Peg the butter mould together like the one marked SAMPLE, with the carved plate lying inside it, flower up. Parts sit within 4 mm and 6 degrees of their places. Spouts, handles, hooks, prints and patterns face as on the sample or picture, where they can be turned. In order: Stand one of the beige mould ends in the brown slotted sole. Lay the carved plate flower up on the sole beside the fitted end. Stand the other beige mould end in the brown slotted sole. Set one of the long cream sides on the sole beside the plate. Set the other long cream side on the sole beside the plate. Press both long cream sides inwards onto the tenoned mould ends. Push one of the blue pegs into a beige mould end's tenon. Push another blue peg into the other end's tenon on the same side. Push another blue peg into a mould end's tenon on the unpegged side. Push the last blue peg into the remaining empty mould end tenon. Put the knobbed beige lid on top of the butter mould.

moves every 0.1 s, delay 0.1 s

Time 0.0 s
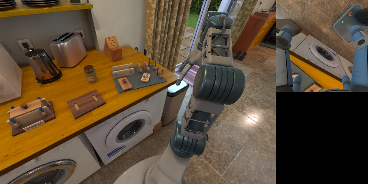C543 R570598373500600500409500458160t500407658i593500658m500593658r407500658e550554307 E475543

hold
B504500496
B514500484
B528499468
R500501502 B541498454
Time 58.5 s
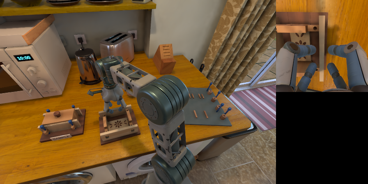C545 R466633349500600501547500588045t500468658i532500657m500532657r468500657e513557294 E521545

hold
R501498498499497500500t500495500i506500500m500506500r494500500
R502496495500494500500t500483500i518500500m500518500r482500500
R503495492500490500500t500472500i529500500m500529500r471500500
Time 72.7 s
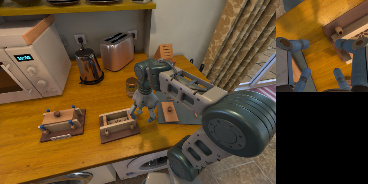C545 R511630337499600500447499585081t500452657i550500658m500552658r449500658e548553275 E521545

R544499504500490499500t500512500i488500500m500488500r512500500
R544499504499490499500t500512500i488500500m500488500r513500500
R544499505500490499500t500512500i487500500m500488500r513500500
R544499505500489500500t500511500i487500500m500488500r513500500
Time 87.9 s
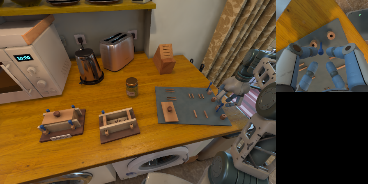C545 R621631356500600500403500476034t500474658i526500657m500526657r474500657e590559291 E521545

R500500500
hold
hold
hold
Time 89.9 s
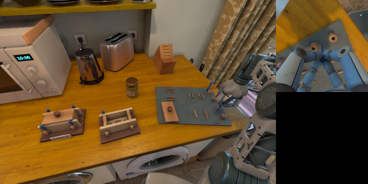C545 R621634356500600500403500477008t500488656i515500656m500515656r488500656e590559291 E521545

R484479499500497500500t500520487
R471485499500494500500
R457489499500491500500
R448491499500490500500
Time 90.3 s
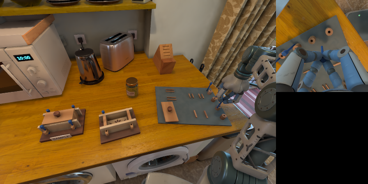C545 R613625355500600500404500471008t500488656i515500656m500515656r489500656e584556288 E521545

R443493498499488501500
R443494498499488501500
R444494498500487500500
R444494498500487500500
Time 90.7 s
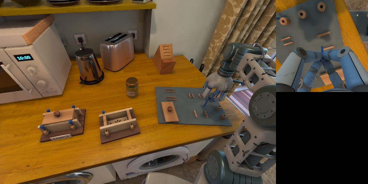C545 R589622355500600500410500455008t500488656i515500656m500515656r489500656e575554283 E521545

R444495498499487501500
R444495498499486501500
R444495498500486501500
R443495498500486500500
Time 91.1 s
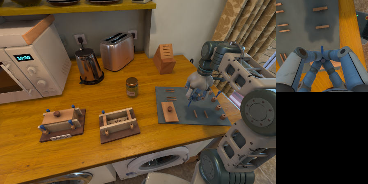C545 R568620354500600500420500441008t500488656i515500656m500515656r489500656e570554282 E521545

R444496498500486500500
R444496499500486501500
R444495498500486501500
R444495498500486500500
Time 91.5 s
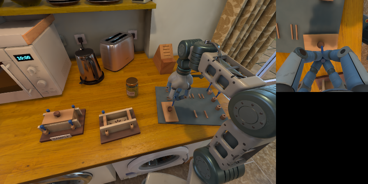C545 R545618353500600500434500425008t500488656i515500656m500515656r489500656e564553284 E521545

R443496498500486500500
R444496499500487500500t500519488i467501476m501467476r532501476
R445496499500487501500
R444496498500487501500
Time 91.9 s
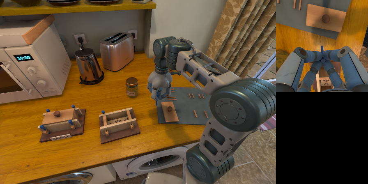C545 R521616352501600500450500414008t500488656i515500656m500515656r489500656e554554289 E521545

R444497498500488500500
R444498498500488500500
R447500498500489500500
R454502498500491500500
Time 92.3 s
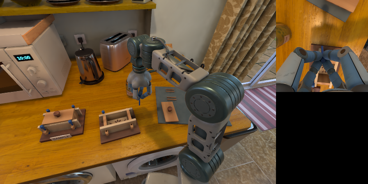C545 R497615352500600500466500406008t500488656i515500656m500515656r489500656e541556295 E521545

R468506499500494501500
R483508500501497501500
R495505500
hold
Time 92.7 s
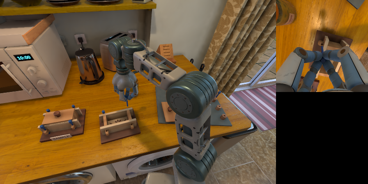C545 R483617351500600500475500403008t500488656i515500656m500515656r489500656e532558299 E521545

R500500500
hold
Ri467501475m501467476r532501476
R500503500
R499509500
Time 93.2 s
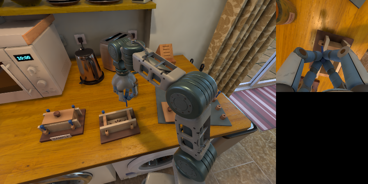C545 R482618351500600500475500403008t500488656i515500656m500515656r489500656e532558299 E521545

R499513499
R500513498
R500511498
R500511499i467501475m501467476r532501476
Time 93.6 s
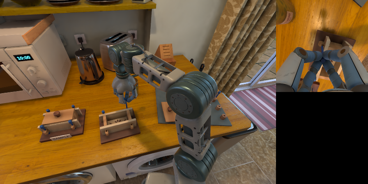C545 R482623351500600500475500403008t500488656i515500656m500515656r488500656e532558299 E521545

R501511500i467501475m501467476r532501476
R501511500i467501475m501467476r532501476
R500508499i467501475m501467476r532501476
R500505499i467501475m501467476r532501476
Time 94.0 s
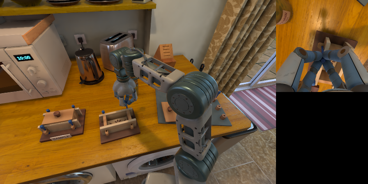C545 R482627351500600500475500403008t500488656i515500656m500515656r488500656e532558299 E521545

R500502500i467501475m501467476r532501476
Ri467501475m501467476r532501476
Ri467501475m501467476r532501476
R500502500i467501475m501467476r532501476
R500506501i467501475m501467476r532501476
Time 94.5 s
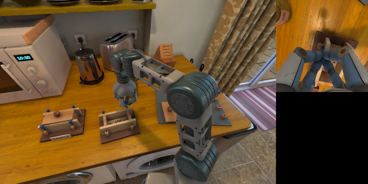C545 R482628351500600500475500403008t500488656i515500656m500515656r488500656e532558299 E521545

R501512502t500519489i467501476m501467476r532501477
R501515502i467501476m501467476r532502477
R500516501i467502475m501467476r532502476
R500516500i467502475m501467476r532502476
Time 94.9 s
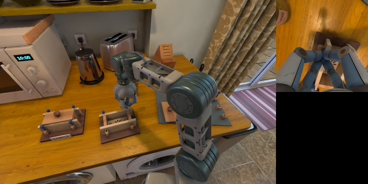C545 R482631351500600500475500403008t500488656i515500656m500515656r488500656e532559300 E521545

R500515500i467502475m501467476r532502476
R500510500i467502475m501467476r532502476
Ri467502475m501467476r532502476
R500505501i467502476m501467477r532502477
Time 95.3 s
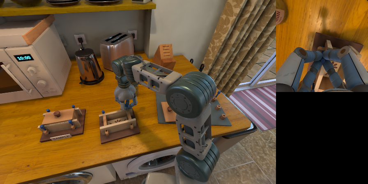C545 R482635351499600501475500403007t500488656i515500656m500515656r488500656e532559301 E521545

R500503501t500521487i468500478r532500476
hold
hold
R500501500t500516490i475500484m500474484r525500483
R500500500t500505497i491500495m500491495r509500495
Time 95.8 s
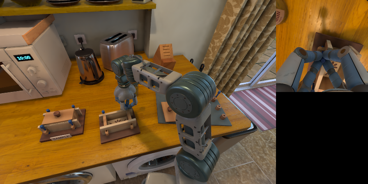C545 R482635351500600500476500403007t500488656i515500656m500515656r489500656e532559300 E521545

Rt500499500i501500500m500501500r499500500
Rt500497500i503500500m500503500r497500500
Rt500495500i505500500m500505500r495500500
R500499500t500488500i511500500m500511500r487500500
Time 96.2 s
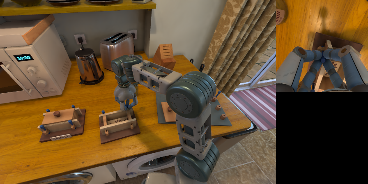C545 R482635351500600500475500403013t500485656i518500656m500517657r486500657e532559300 E521545

R500493500t500489501i511500501m500513501
R501487501i506500501m500509501
R507484502500501500500i501500501m500502501
R515484503500504500500m500498500
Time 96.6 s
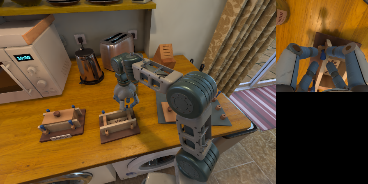C545 R483631351500600500475500403035t500474657i528500657m500529657r474500657e532559300 E521545

R530487506500509500500
R544491509500514500500
R553494510499518500500
R555497511499519500500
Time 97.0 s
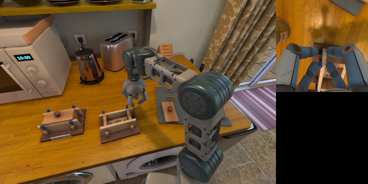C545 R497627354500600500461500408034t500474657i527500658m500527657r473500657e539557297 E521545

R555499511500519500500
R554500511500519499500
R553500510500520499500
R551501510500520500500
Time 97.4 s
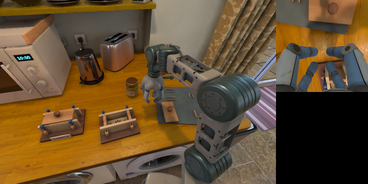C545 R519626359500600500437500423034t500474657i527500658m500527657r473500657e551555295 E521545

R550501511500520500500
R550501511500519500500
R549501510500519499500
R548501510500520499500
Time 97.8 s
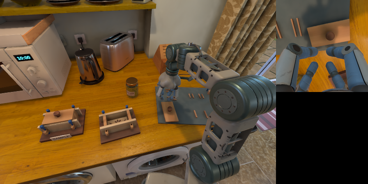C545 R541627363499600500417499444034t500474657i527500658m500527657r473500657e559555293 E521545

R548501510500520500500
R548502510500520500500
R549502510500519500500
R549501510500519499500
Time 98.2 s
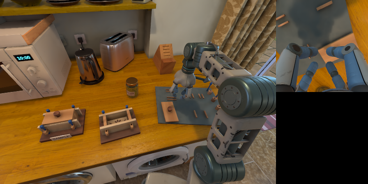C545 R561627367499600500405499470034t500474657i527500658m500527657r473500657e565556295 E521545

R549501510500520499500
R549501509500520499500
R549501510501519500500
R551502510501520500500
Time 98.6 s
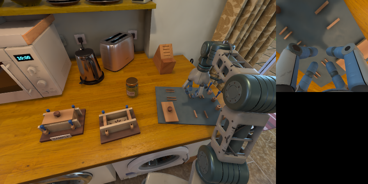C545 R582628371500600499400500498034t500474657i527500658m500527657r473500657e571558300 E521545

R552502511500520500500
R553502511500520499500
R554502511500519499500
R554503511500519500500
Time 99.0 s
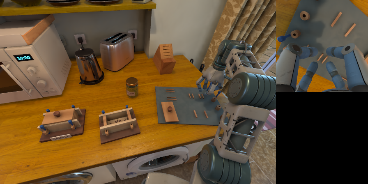C545 R604628376500600499404500527034t500474657i527500658m500527657r473500657e580563306 E521545

R553504511501518500500
R549505511501516499500
R536504508500511499500
R522504505500507500500
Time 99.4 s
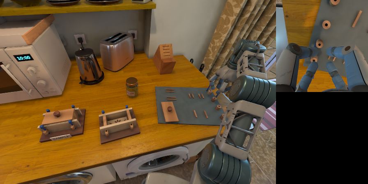C545 R625630380500600500413500550034t500474657i527500658m500527657r473500657e592573315 E521545

R510502503
hold
R500500500
hold
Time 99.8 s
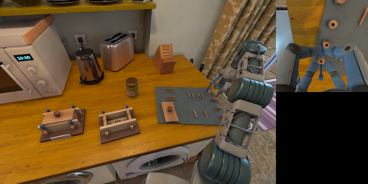C545 R629631381500600500416500554034t500474657i527500658m500527657r473500657e595578319 E521545

R500500500
hold
hold
R500505500t500504500i495500500m500495500r504500500
R500510500
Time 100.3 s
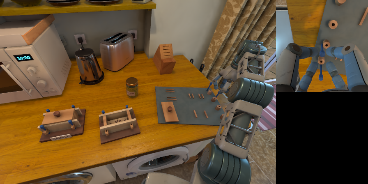C545 R629631381500600500415500553033t500474657i526500658m500526657r473500657e595578319 E521545

R500513500i495500500
R500513500t500504500i495500500m500495500r504500500
R500508500t500504501i495500500m500495500r504500501
Ri495500500m500495500
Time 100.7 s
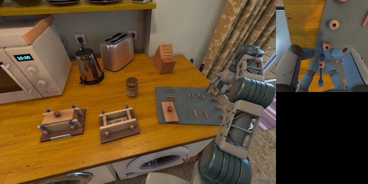C545 R629637381500600500415500553021t500480657i520500658m500520657r479500657e595577318 E521545

Rt500505500i494500500m500495500r504500500
Rt500506500i495500500m500495500r505500500
Rt500506500i494500500m500495500r506500500
Rt500501500i494500500m500499500r505500500
